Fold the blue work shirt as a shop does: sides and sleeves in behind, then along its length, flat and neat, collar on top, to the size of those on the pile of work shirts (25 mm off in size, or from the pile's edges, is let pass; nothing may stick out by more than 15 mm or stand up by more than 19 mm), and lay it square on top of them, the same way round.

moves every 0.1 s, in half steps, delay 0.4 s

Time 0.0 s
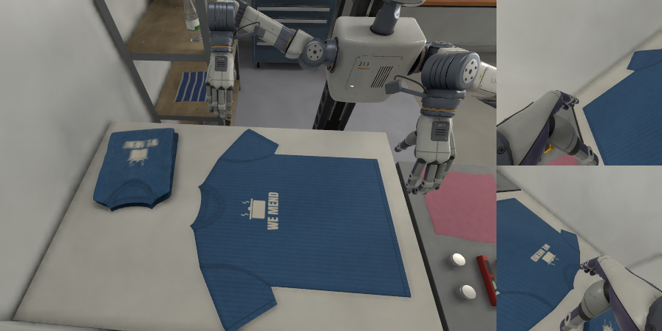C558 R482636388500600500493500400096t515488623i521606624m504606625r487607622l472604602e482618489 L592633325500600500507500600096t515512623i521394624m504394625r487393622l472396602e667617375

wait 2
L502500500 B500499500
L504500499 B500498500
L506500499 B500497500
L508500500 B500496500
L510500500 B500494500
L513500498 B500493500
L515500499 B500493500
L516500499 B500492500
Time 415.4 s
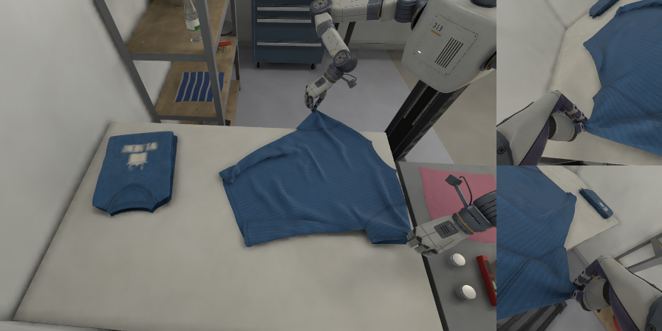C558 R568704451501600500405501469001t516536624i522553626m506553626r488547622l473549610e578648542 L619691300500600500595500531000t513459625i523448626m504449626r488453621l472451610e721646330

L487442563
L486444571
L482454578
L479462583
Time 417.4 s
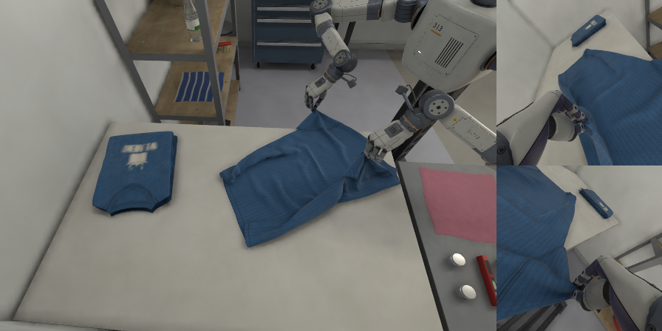C558 R568704451501600500405501469001t516536624i522553626m506553626r488547622l473549610e578648542 L599676369501600500595499531000t513459625i523448626m504449626r488453621l472451610e690652333

L493524513
L494522511
L497514505
hold
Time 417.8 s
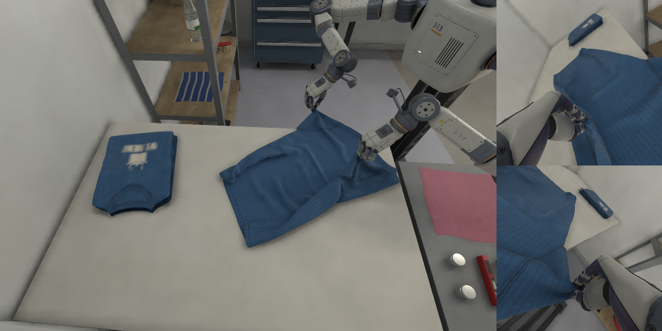C558 R568704451501600500405501469001t516536624i522553626m506553626r488547622l473549610e578648542 L597683373501600500595499531000t513459625i523448626m504449626r488453621l472451610e687655335

hold
hold
hold
hold
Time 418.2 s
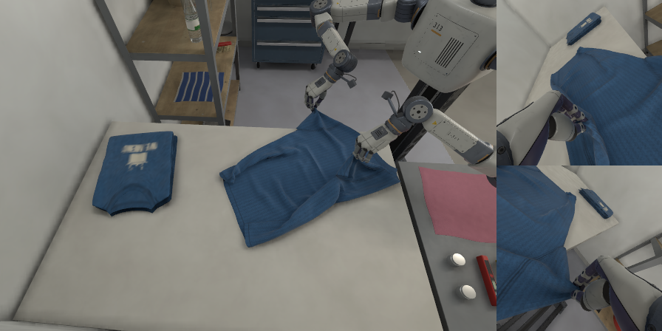C558 R568704451501600500405501469001t516536624i522553626m506553626r488547622l473549610e578648542 L596687375501600500595499531000t513459625i523448626m504449626r488453621l472451610e686658336

Lt507462479i496522489m501511494r500498500l500498500
Lt504481491i498507496m500500497r499491501l499491501
Lt502508498i499488499m499486499r499481501l499479501
Lt501520500i499481499m499481500r500478501l500479500
Lt502523501i498481499m500483500r501486499l501487499
Lt500515501i499489500m500492500r501492499l502494499
Lt500504500i500497500l501497499
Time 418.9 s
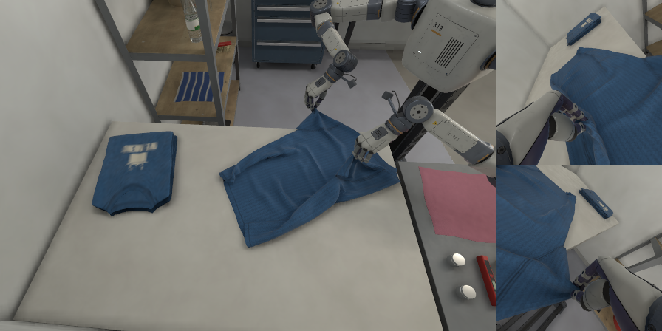C558 R568704451501600500405501469001t516536624i522553626m506553626r488547622l473549610e578648542 L596687375501600500595500531000t513458624i522446626m505445625r487447622l471445610e686658336

hold
Li500501500
Ll500499500
L497502504
